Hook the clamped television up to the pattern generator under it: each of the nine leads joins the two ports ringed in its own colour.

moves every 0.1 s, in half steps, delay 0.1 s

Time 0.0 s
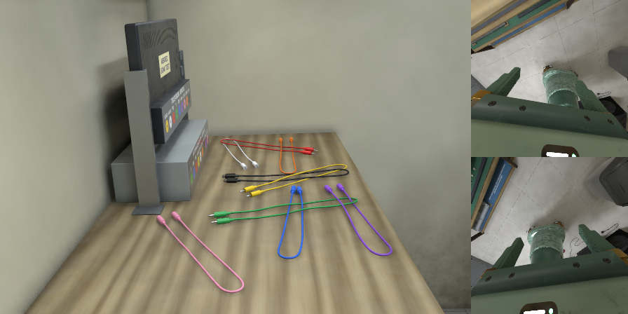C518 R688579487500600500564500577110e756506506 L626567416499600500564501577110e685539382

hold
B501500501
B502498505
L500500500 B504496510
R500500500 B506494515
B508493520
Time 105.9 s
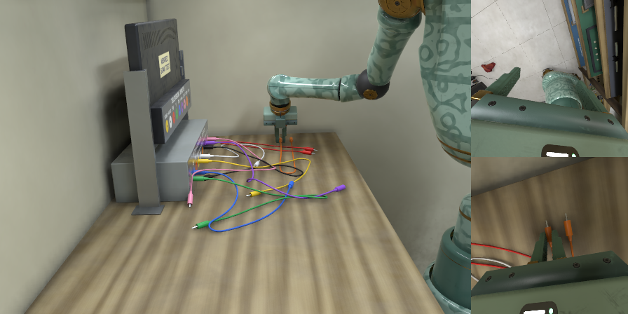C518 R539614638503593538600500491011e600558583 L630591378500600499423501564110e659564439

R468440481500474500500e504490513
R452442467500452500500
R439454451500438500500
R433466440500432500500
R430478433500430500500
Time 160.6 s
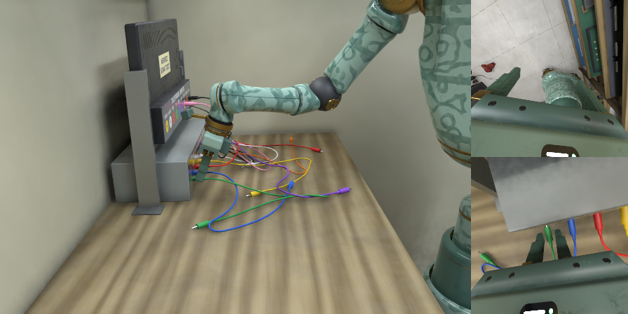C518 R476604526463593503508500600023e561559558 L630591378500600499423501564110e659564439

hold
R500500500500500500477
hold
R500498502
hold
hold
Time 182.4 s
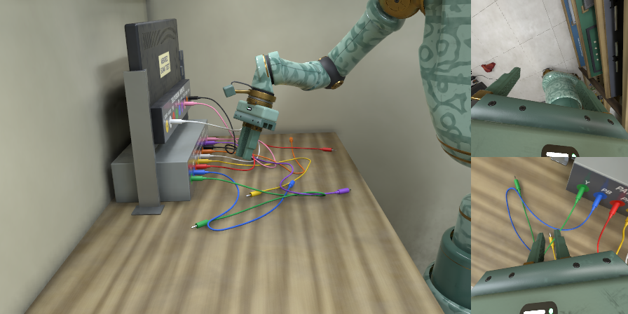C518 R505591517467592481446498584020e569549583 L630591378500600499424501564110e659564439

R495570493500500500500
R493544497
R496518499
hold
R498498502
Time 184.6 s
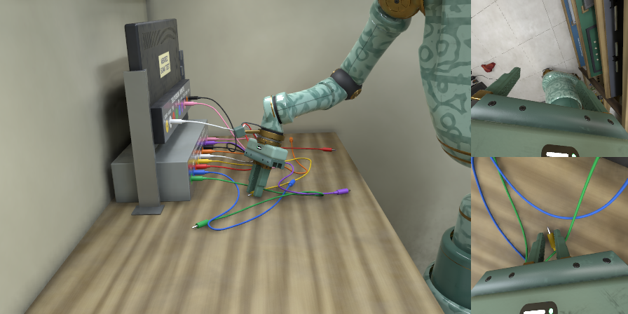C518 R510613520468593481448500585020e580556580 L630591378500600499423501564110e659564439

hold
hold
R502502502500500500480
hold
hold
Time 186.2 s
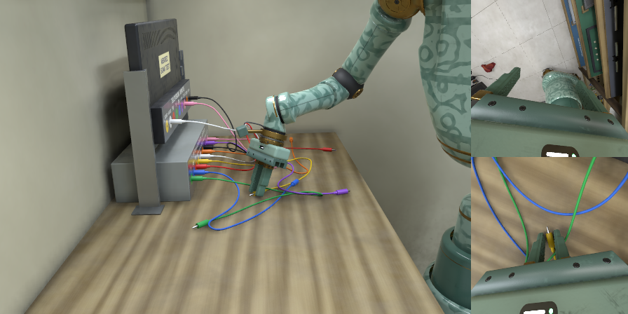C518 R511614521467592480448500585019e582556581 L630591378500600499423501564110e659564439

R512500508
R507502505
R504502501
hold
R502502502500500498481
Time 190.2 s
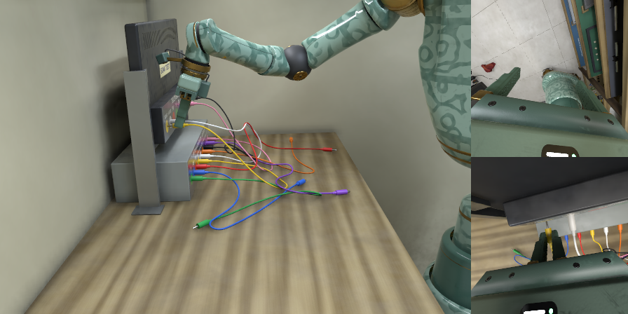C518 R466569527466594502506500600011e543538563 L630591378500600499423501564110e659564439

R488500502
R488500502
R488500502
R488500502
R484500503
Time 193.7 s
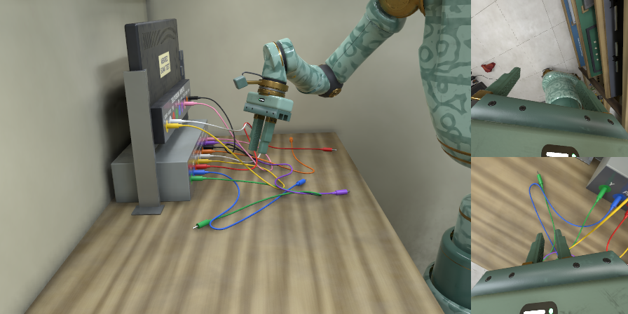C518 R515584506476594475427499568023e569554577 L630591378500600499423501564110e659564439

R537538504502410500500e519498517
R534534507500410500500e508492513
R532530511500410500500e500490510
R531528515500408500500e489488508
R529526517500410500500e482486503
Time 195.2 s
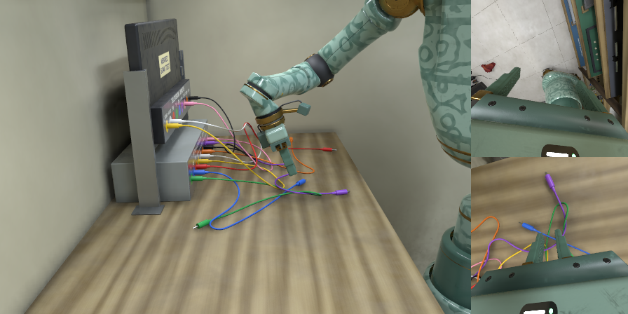C518 R536601524535594505513500401023e560545579 L630591378500600499423501564110e659564439

R518502546502412500500e502490512
R515506544502418500500e503484518
R512516537502438498500e512498512
R509522527502460498500
R504516513500480500500
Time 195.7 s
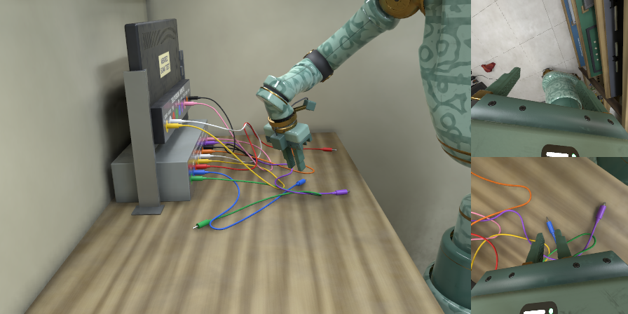C518 R540603535524593528573501432023e563545582 L630591378500600499423501564110e659564439

R503506504
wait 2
R500500500
hold
R500502500
R506508499500500498500
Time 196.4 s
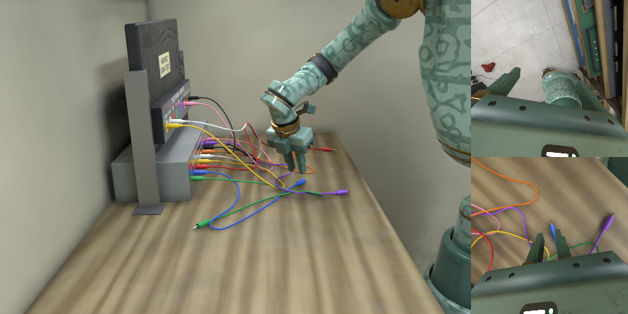C518 R540605536522593529577501436023e564546582 L630591378500600499423501564110e659564439

R510518498
R510528498502500498500
R508532497
R504528497
R502522500e520524489
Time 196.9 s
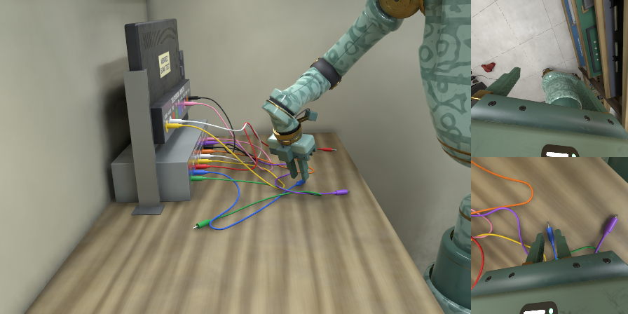C518 R542611535524592530577500436023e567550579 L630591378500600499423501564110e659564439

R500516502e517518491
R500510500
hold
R500504500
R500504500498500500477
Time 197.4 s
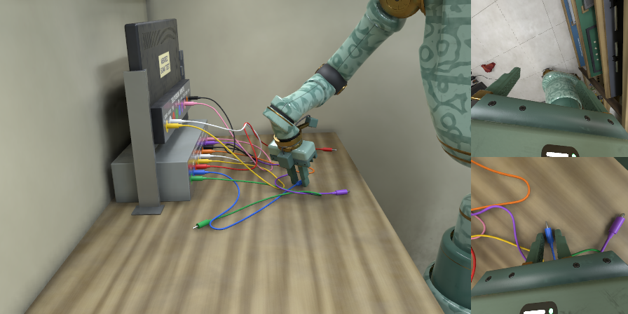C518 R542614535524592529577500436023e569553578 L630591378500600499423501564110e659564439

hold
R500504500500500500500
hold
hold
hold
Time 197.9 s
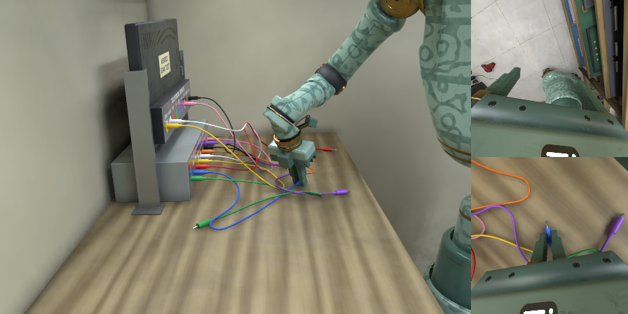C518 R542614535524593529577500436011e569553578 L630591378500600499423501564110e659564439

R515490518
R532474533
R543442539
R542414532500502500500e488426561
R520396501502514498500e448410539
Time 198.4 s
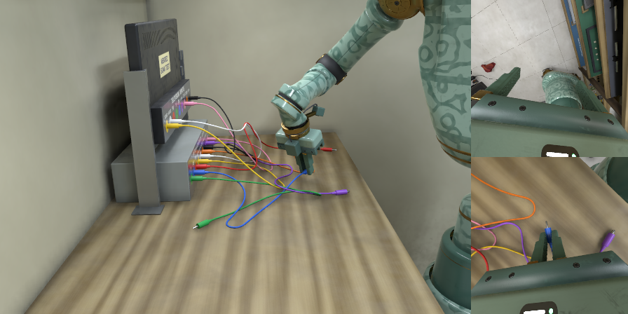C518 R548606541523593529577500436011e571547586 L630591378500600499423501564110e659564439

R494390466502528498500e410402509
R468396442502546498500e400408486
R455408435500562498500
R446420434500574498500
R441430439500580500500
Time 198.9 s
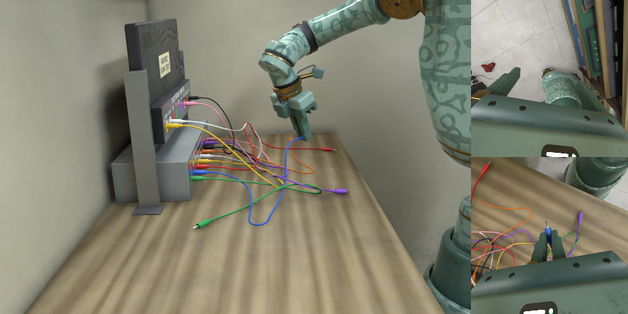C518 R543580531533593518548500412011e553524588 L630591378500600499423501564110e659564439

R439440447500582500500
R438446456498584500500
R440456467498586500500
R442464479500586500500
R444470491500588500500
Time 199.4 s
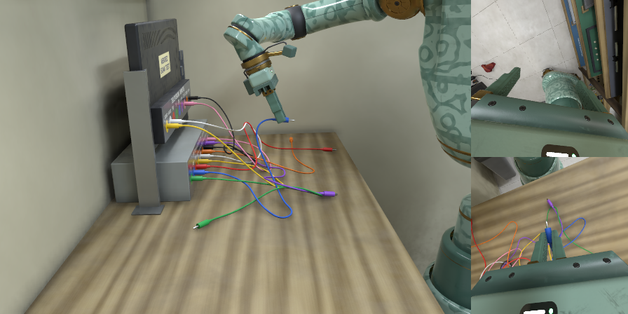C518 R526565519536592487467500406011e546513586 L630591378500600499423501564110e659564439

R445476501500588500500
R448482515500590502500
R451486522500590502500
R455490532500588500500
R454494540500588500500
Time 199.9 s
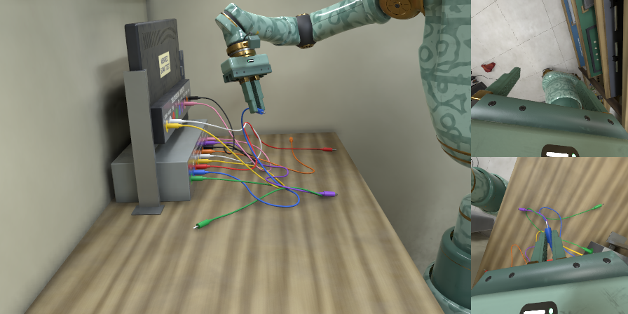C518 R513561521518592466412500452011e552520590 L630591378500600499423501564110e659564439

R456498550500588500500
R457502558500588502500
R458504564500588502500
R459506568500588500500e543526513
R458508574500586500500
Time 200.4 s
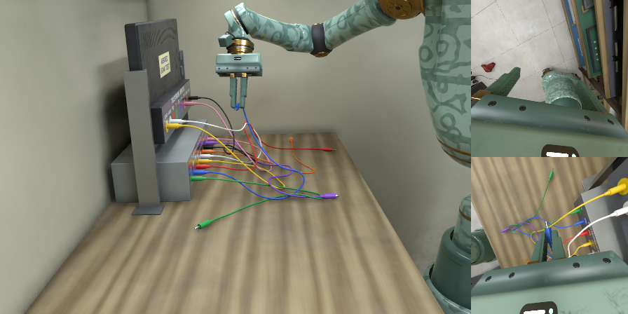C518 R501561536488592462405500530011e564527596 L630591378500600499423501564110e659564439

R458510578500584500500
R457514580500586502500
R455516583500586502500
R451518583500584500500
R446518580500582500500
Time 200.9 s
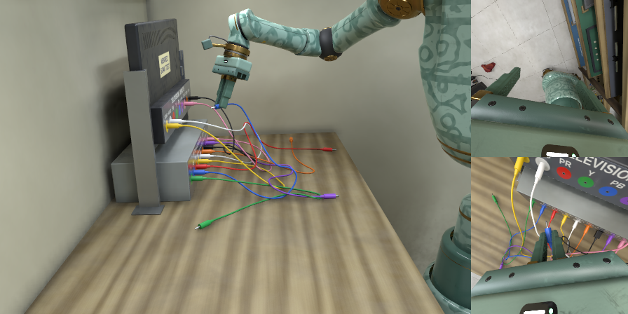C518 R489564557465592481453501588011e572530598 L630591378500600499423501564110e659564439

R443518570502574502500
R442518556502564502500
R447516537502542502500
R457512521502522500500
R473506509500508500500
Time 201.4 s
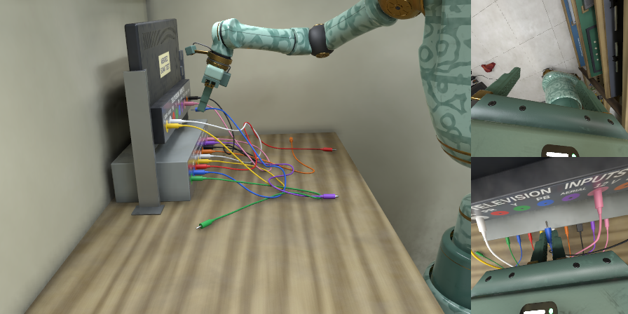C518 R474570572460592503507500600011e564527596 L630591378500600499423501564110e659564439

hold
hold
R500498498500500500500
R500500498
hold
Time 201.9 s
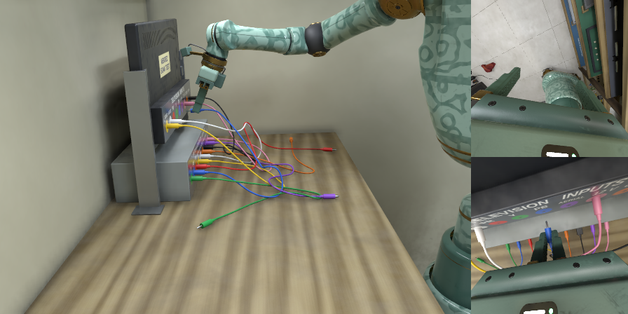C518 R473570572460592503508500600011e562526595 L630591378500600499423501564110e659564439

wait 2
R498498500
R494494501
R492492501502498500500
R492494501
R490498502
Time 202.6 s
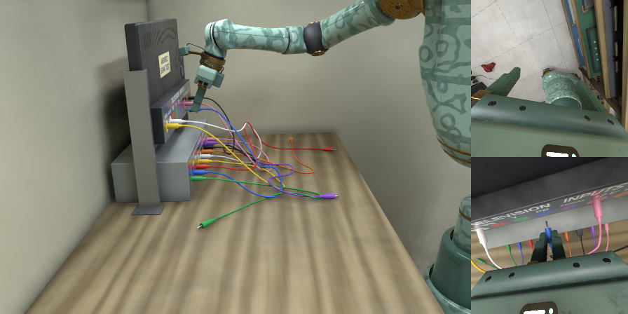C518 R472569572460592503508500600011e561525595 L630591378500600499423501564110e659564439

R490498502
R490498500
R490498502
R488498502
R490498502
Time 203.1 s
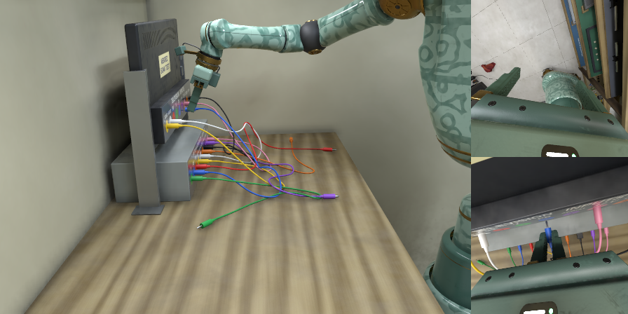C518 R469569573460592503507500600011e559524594 L630591378500600499423501564110e659564439

R490500502
R488498500
R486498500
R484498501
R486498500
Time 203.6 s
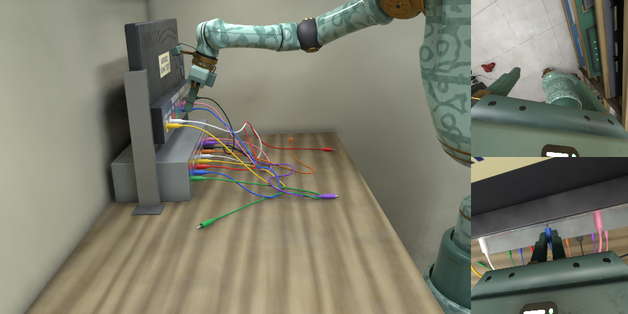C518 R466569573461592503507499600011e556522592 L630591378500600499424501564110e659564439

R482498501
R478498502
R474498502
R470498503
R474498502
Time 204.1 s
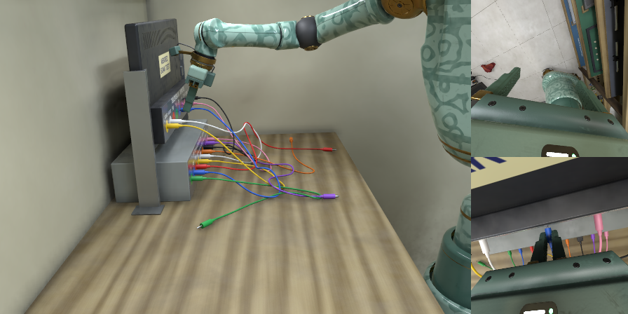C518 R466569573463593503507500600011e555522592 L631591378500600499424500564110e659564439

R494506501500500500500
hold
hold
hold
hold
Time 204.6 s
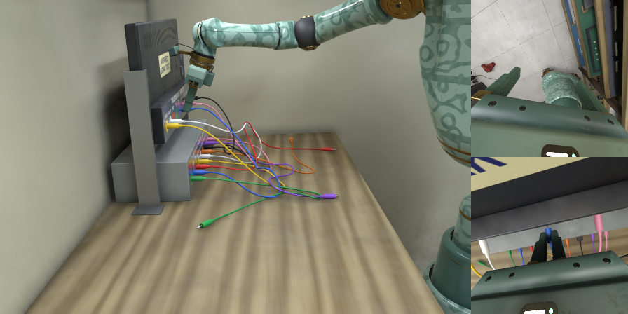C518 R466569573464593503507499600011e555521592 L630591378500600499423501564110e659564439

hold
R490506500498500502500
R486504500499502506500
R482504501499502508500
R478504502
R478504502
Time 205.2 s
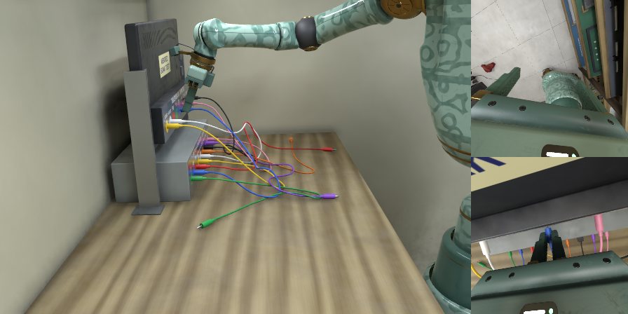C518 R466569573461592503508500600011e555522592 L630591378500600499423501564110e659564439

R478502502
hold
R482502501
R488504502
R492502501
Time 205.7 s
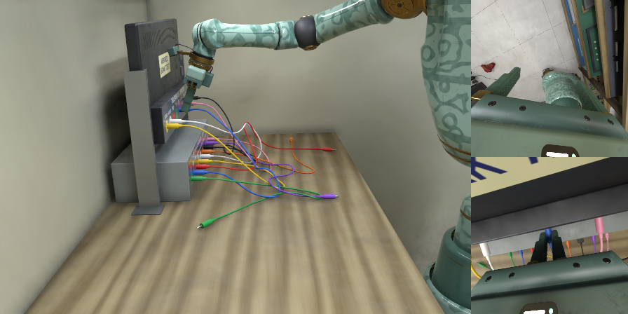C518 R465569573462592503507500600011e554521591 L631591378500600499424501564110e659564439

hold
R492502499
hold
hold
R498502500500500500500
hold
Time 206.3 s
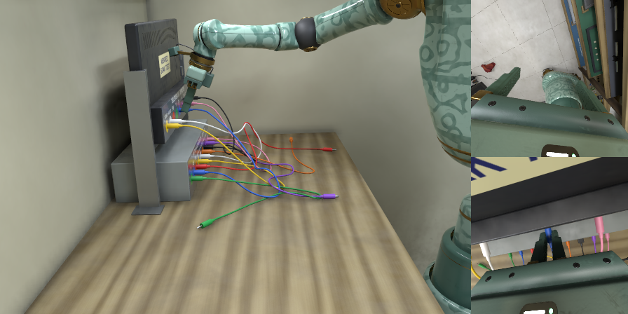C518 R465569573461592503508500600011e555522592 L630591378500600499423501564110e659564439

hold
hold
R500500500
hold
hold
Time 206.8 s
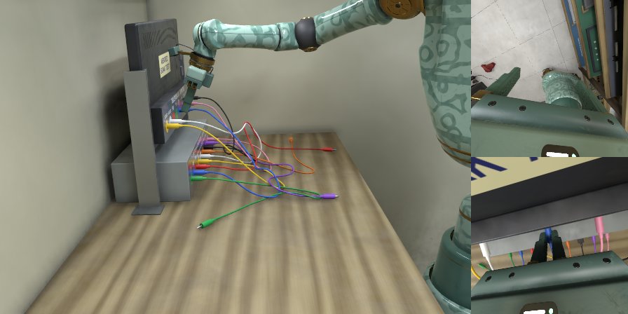C518 R465569573461592503508500600011e555522592 L630591378500600499423501564110e659564439

hold
R500500500500500500512
hold
hold
hold
R504496499
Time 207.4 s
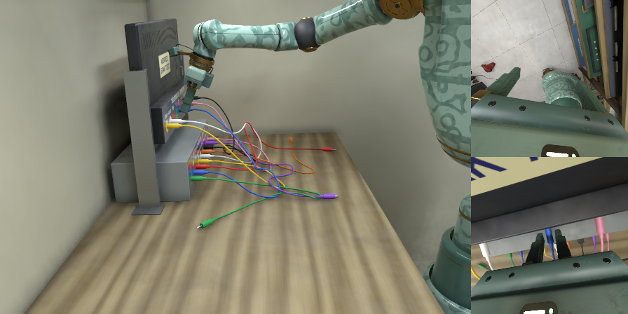C518 R465569573461592503508500600023e555522592 L630591378500600499423501564110e659564439

R512480500498500502500
R529464501498496502500
R557464499500480502500
R581478497500460500500
R592504491502440500500
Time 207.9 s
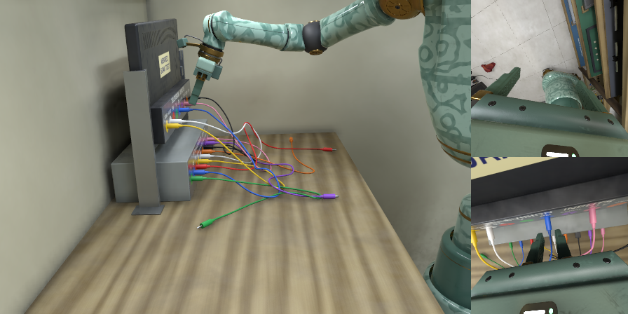C518 R473563573459591499498500600023e561525595 L630591378500600499423501564110e659564439

R590524483502424500500
R587538473502418498500
R584544466500416498500
R583546460500416498500
R580544456500416498500e538526496
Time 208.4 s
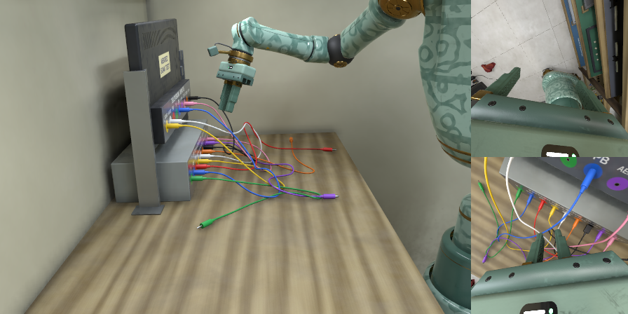C518 R496571567469592475436499577023e580535599 L630591378500600499423501564110e659564439

R577542451502416498500e525522494
R574542445502416500500e517518493
R573540441502418500500e509512494
R573538437500418498500e501510494
R570534436500418498500e490508491
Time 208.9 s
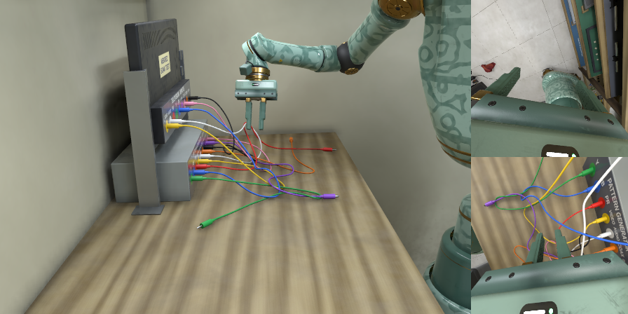C518 R515582553493592462401498513023e586541598 L630591378500600499423501564110e659564439

R570532432502418500500e484506490
R567528430502420500500e476506488
R567528428502422500500
R565526426500424498500
R565526426500424498500
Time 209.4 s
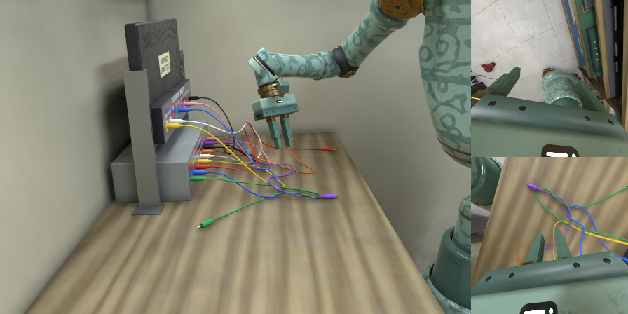C518 R535591533522593470422499438023e580543594 L630591378501600499423501564110e659564439

R563526427500424500500e450512468
R561528427500424500500e448520456
R557532430502426500500e447524448
R550538435502430502500e454528441
R537542451500448502500e477534447
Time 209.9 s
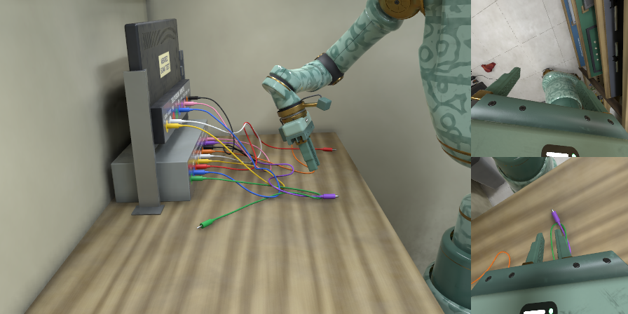C518 R549598516535593490473500404023e569546585 L630591378500600499423501564110e659564439

R523540470498468500500e499532460
R512526486498486500500e507522479
R503510495500496500500e505508491
R500502500e502502498
hold
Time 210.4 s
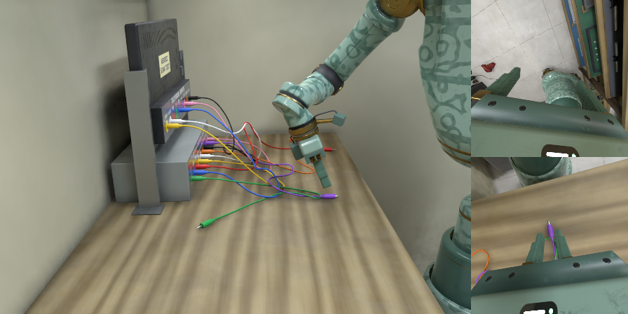C518 R554605510536593498494500400023e566552576 L630591378500600499423501564110e659564439

hold
R504508499
R508520497500502498500
R510528496500504498500
R508530497
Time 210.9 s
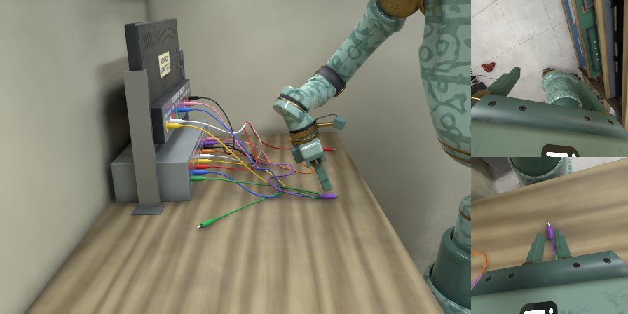C518 R554608510537593497493500400023e568554576 L630591378500600499423501564110e659564439

R504528499
R502522500
R500516500
R500510500
hold
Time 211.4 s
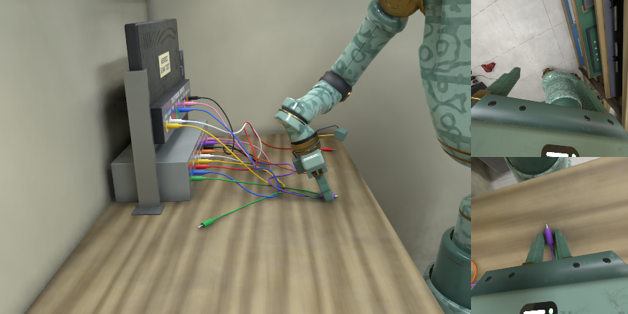C518 R555614510537593497492500400023e571557574 L630591378500600499424501564110e659564439

hold
R500504502500500500477
hold
hold
hold
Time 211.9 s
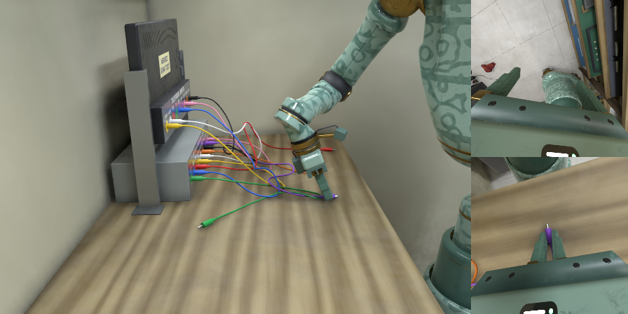C518 R555614510537593497492500400011e571557574 L630591378500600499423501564110e659564439

hold
hold
R523494494e512506502
R547478488
R556446481
R545418480500504498500
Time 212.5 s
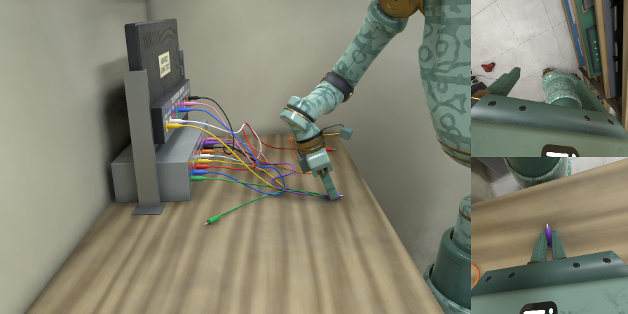C518 R560612509537593497492500400011e573557575 L630591378500600499423501564110e659564439

R512404488500522498500e456454526
R476402500500544498500e461446535
R449410512500562498500e477444546
R437422523500572498500e496448549
R430432530500578498500e516458548
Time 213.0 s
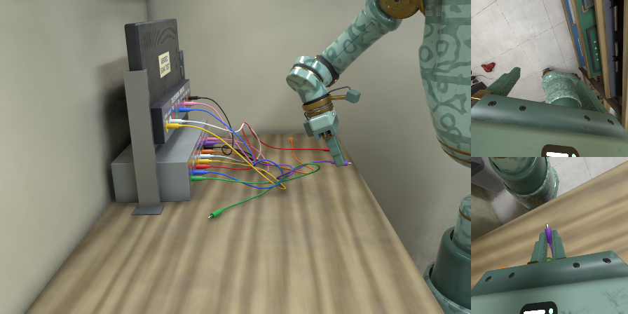C518 R558587508534593484459499409011e565543585 L630591378500600499424501564110e659564439

R427442536500578500500e527470542
R422448543500580500500e533478537
R421454550500580500500e536484533
R422460556500580500500e537488526
R423464559502580500500e532492521
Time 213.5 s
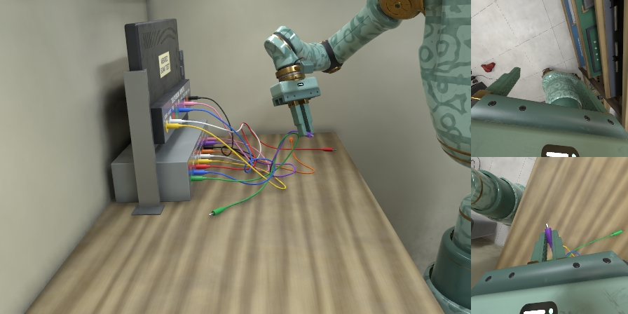C518 R539573518516592465409500458011e573538595 L630591378500600499423501564110e659564439

R424468565502580500500
R424472569500580500500
R425476573500578502500
R426478577500578502500e517496507
R426482581500576500500e511498504
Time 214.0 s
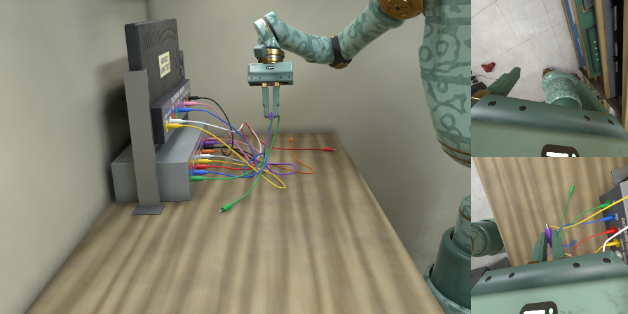C518 R521567534492592463402500521011e579536598 L630591378500600499423501564110e659564439

R427486583500576500500e505496503
R427492587502576502500e499494504
R428494591502576502500e492494501
R426496593502574502500e486494498
R424500594500574502500
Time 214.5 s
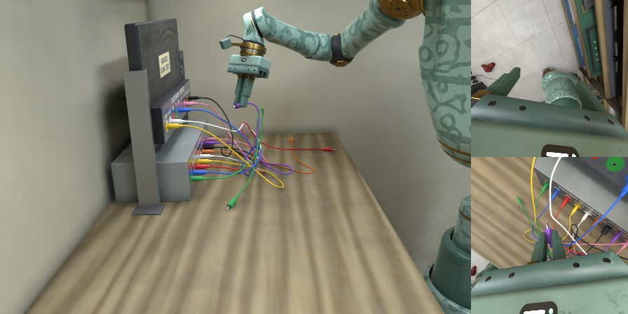C518 R502564556471593476437501578011e580535599 L630591378500600499423501564110e659564439

R424508592500572502500
R424512590502568500500
R423518576502558500500
R427520561502548502500
R438520541502530502500
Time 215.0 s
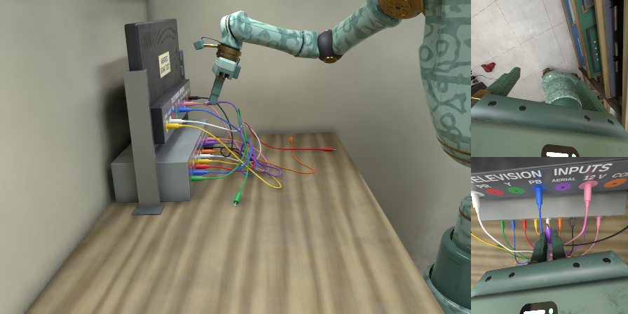C518 R482566578463593496493501600011e571531597 L630591378500600499423501564110e659564439

R453516522502512502500
R471508509
R488502502500500502500
hold
hold
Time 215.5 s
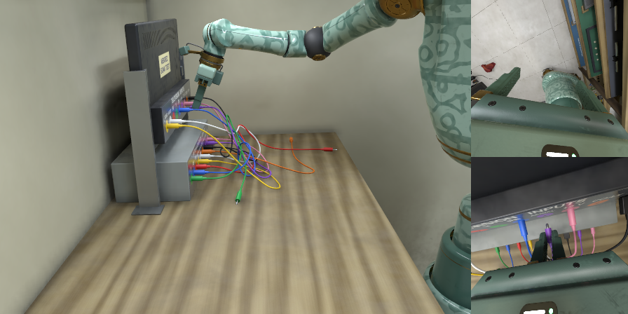C518 R471570584462593502507500600011e563529594 L630591378500600499423501564110e659564439

hold
R498498500
R494494501
R492492501500500498500
R490496502
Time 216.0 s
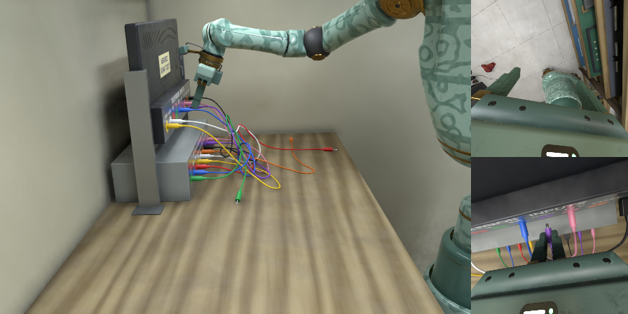C518 R470569584462593502507500600011e562528594 L630591378500600499423501564110e659564439

R490498502
R490498500
R490498500
R490500502
R490500502
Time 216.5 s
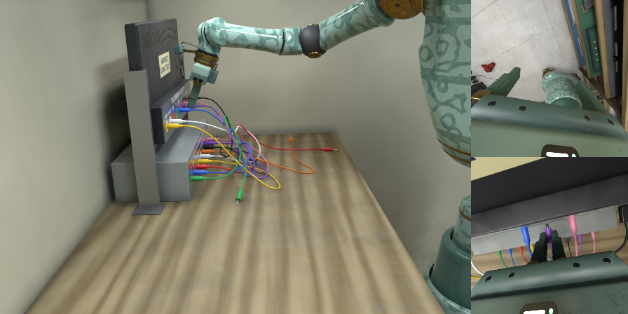C518 R468569584463593502507500600011e560527593 L630591378500600499423501564110e659564439

R490498502
R488498502
R486498502
R484498503
R482498503
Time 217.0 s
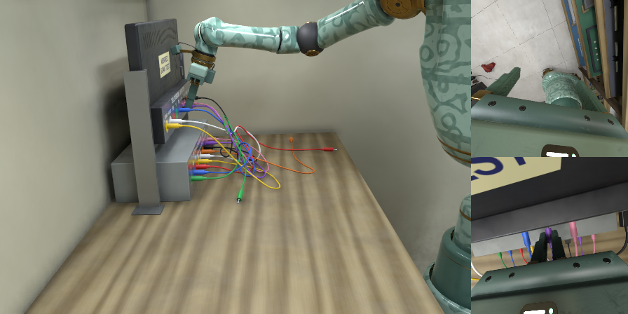C518 R466569584464593502506500600011e557525592 L630591378500600499423501564110e659564439

R482498503
R478498504
R476498504
R480498503
R484498503
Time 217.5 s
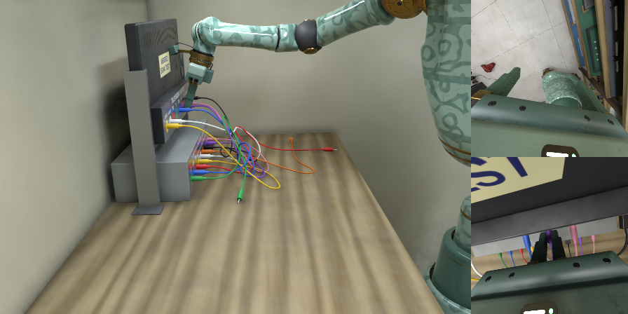C518 R466569584465594502506500600011e555524591 L631591378500600499424500564110e659564439

R488498502
hold
R488498502
hold
hold
R492498501
